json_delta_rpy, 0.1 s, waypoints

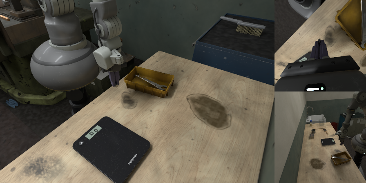R 228 -242 100, 0 0 -100, 96 29 0, 6. Camera 238 -812 528, 11 75 -65, 99 -15 -1

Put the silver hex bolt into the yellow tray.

{"arm": {"position": {"x": 80.8, "y": 73.1, "z": -3.9}, "rotation": {"roll": 0.2, "pitch": -0.2, "yaw": 1.1}, "grip": 0.00}}
